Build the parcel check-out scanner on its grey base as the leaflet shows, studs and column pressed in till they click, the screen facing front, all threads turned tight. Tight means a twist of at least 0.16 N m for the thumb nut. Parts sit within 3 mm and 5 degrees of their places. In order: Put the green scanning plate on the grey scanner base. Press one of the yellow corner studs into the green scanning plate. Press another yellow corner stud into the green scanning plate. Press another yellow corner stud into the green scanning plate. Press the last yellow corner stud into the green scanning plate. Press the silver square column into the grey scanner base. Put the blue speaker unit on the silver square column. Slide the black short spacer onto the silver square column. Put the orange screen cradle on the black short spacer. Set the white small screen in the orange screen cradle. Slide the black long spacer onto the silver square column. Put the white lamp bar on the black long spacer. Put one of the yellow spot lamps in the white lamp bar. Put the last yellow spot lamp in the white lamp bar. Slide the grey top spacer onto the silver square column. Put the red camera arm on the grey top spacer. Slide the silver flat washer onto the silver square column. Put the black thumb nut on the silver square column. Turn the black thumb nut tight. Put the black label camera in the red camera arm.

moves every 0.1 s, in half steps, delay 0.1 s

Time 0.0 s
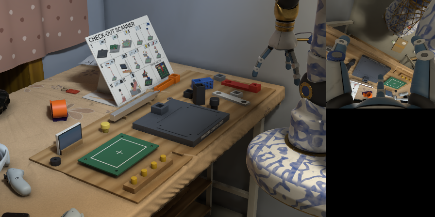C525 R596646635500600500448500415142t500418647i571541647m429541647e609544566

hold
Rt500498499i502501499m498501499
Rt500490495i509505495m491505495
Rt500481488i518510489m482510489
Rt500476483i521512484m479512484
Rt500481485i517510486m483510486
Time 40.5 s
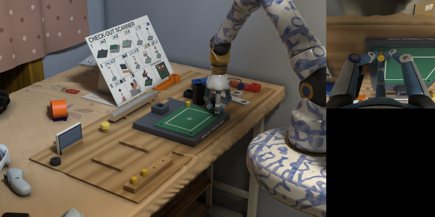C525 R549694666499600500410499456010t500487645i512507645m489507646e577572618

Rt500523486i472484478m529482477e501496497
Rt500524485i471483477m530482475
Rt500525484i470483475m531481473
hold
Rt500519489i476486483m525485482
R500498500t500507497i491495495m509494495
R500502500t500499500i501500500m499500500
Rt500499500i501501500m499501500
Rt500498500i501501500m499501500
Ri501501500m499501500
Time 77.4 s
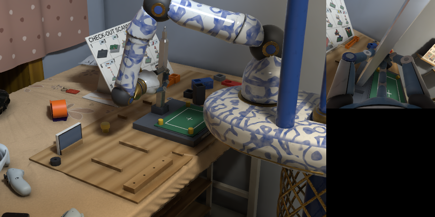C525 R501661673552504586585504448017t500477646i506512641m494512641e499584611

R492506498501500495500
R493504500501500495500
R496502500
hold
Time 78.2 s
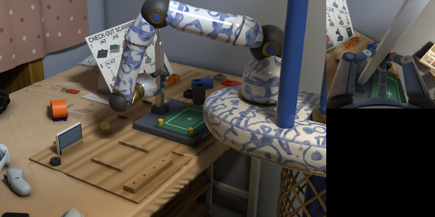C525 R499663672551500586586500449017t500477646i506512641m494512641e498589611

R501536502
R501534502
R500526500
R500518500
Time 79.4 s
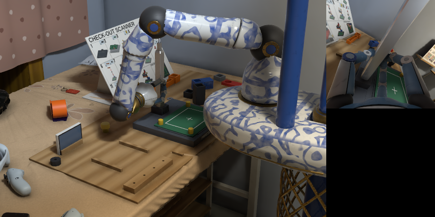C525 R499671672551500586586500449017t500477646i505512641m494512641e496596611

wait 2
R502498499t500516493i491491493m510490493
R502500499500500500500t500499500i500499500m501500500
R500502500i501500500m499500500
Rt500499500i501501500m499501500
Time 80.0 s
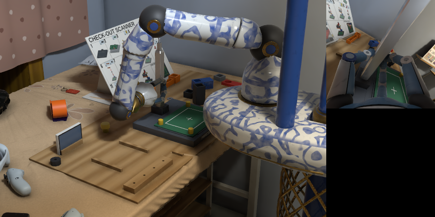C525 R499671672551501586586499449018t500476646i505512641m493512642e496595611

Rt500499500i502501500m498501500
Rt500498500i502501500m498501500
Rt500491500i515505503m487504503
Ri521504504m482504504
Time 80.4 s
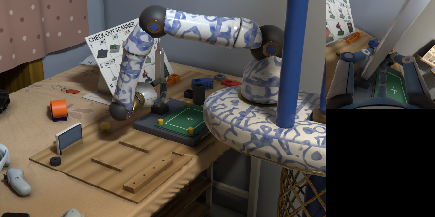C525 R499671672551501586586499449024t500473647i508514642m490514642e496595611

Rt500495500i517502504m484502504
Ri510500502
R500498496t500501500m496500501
R498496492m498500500
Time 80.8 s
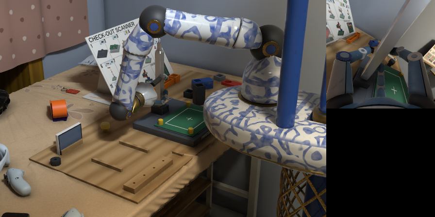C525 R499671672551501586586499449048t500466647i527517646m473517646e496595611

R491494485i501500501
R484490472m499500500
R479474464499502510500i501500500
R478452462497502523500
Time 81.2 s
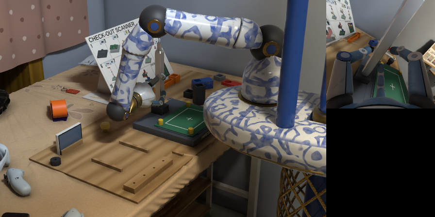C525 R497670668551501586586499449049t500467647i528517647m472517646e496595609

R482422466495502543500t500497500i503501500m497501500
R487392475491506563500
R495372487490514581500
R499366498486520590500
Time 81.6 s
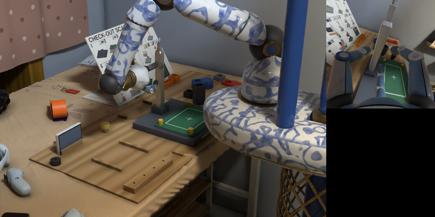C525 R493652662549523584579527446054t500465647i530517647m470517646e503574607

R506370510485528593500
R515374521482536592500
R525390539479542589500
R536406558474548585500
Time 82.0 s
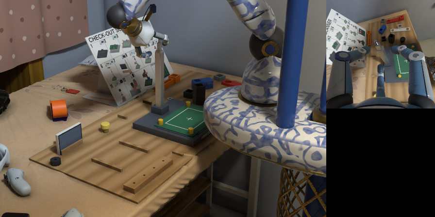C525 R494627664537561570534561428055t500464647i531518647m469518646e531542611

R547428575471554580500
R555448589468560575500
R561470599464564568500
R565488606458566562500
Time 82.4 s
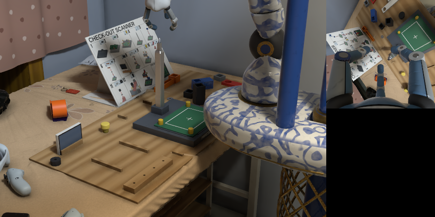C525 R504614679516589543468545417055t500464647i531518647m469518646e558530614

R567506609455568557500
R569520613452570549500
R569534613452564540500
R568546611455556534500
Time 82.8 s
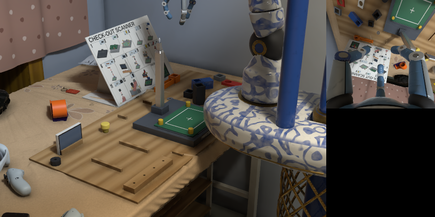C525 R518616701491599509421499439055t500464647i531518647m469518646e562531624

R568558606463542524500
R565568601476528514500
R558578594488514507500
R554586587
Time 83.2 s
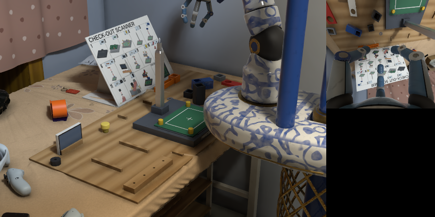C525 R531628722476597492410474466055t500464647i531518647m469518646e558541648

R550598577
R543606570
R537614559
R530622550e501584564
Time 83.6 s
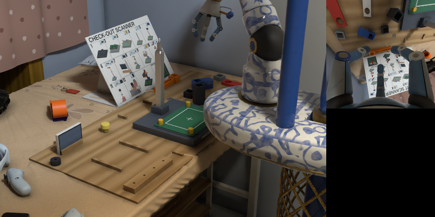C525 R542648739474596491409473467055t500464647i531518647m469518646e561556667

R522628538
R514628527
R508616514
R503596505
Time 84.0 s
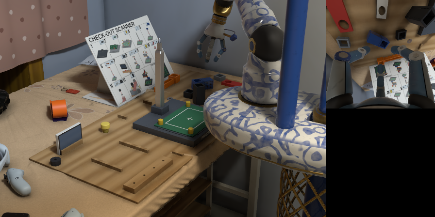C525 R547673747474596491409473468055t500464647i531518647m469518646e562574679

R497566499
R496536498
R498514497
hold
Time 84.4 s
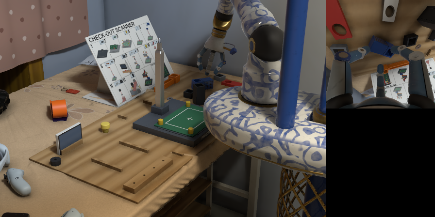C525 R547685747474596491409473467055t500464647i531518647m469518646e563582683

R499502498
hold
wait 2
R500504500
R502512499500502500500
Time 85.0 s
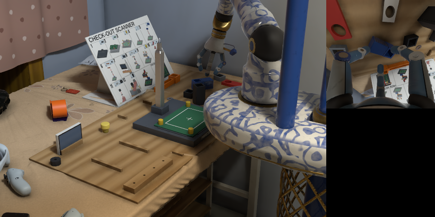C525 R547685747475596491409473467055t500464647i531518647m469518646e563582683

R502526499
R499538498500502500500
R497542499
R499540498t500503500i497499500m502499500
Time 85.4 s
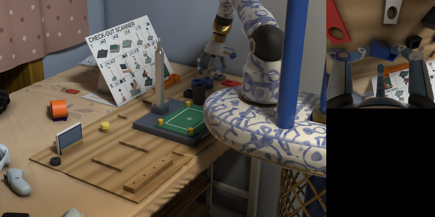C525 R548690747474596491409473468055t500464647i531518647m469518646e563585684

R500528500t500509500i492496500m507496500
R500516500t500512500i490494500m510494500
Rt500503499i496498499m503498499
Rt500505497i492495496m508495496
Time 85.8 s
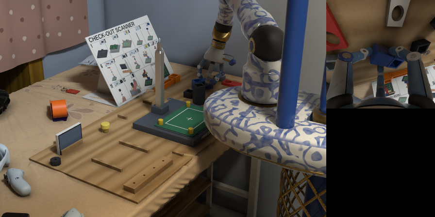C525 R547697747474596491409473469042t500472647i525515647m474515647e563589686

Rt500511495i485491492m516491492
Rt500514494i481490491m519490491
Ri482491492m518491492
hold
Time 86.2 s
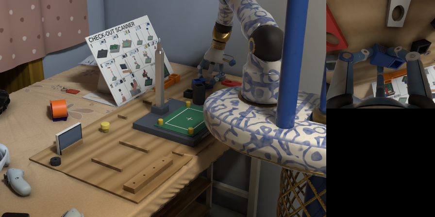C525 R547697747474596492409473469039t500473645i524513645m475513645e563589686

hold
R500494500
R501486497
R499466494500498500500
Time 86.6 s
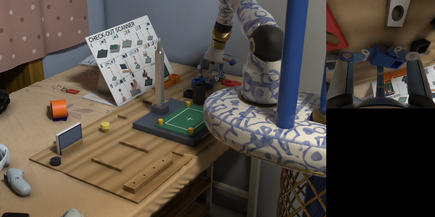C525 R547696747474596492409473469038t500473645i524513645m475513645e563589686

R493442488500494500500e487456482
R484414477500490500500
R476398463499486498500
R469390451499482498500
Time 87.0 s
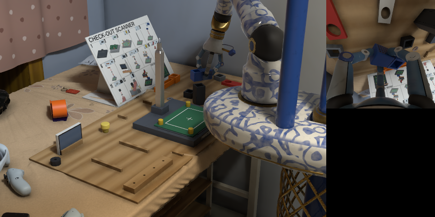C525 R545682743475596491411473464038t500473645i524513645m475513645e561580682

R462390444501480497500
R458392437499478498500
R455394431499476498500t500509497
R452398431499476498500
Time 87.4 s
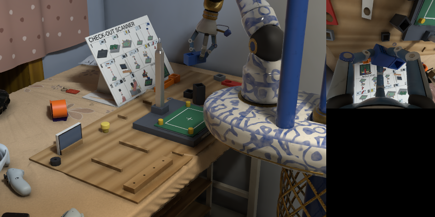C525 R537660731478597489417475451036t500476644i524512645m475512645e558561670

R450400427497474499500
R450402427497474499500
R451402425497474499500
R450404423497476499500
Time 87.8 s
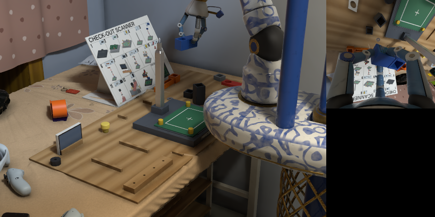C525 R527639716481597486427476436036t500476644i524512645m475512645e556547655

R446406420497476499500
R445410419497478499500
R444416417497480499500
R445436419498482501500
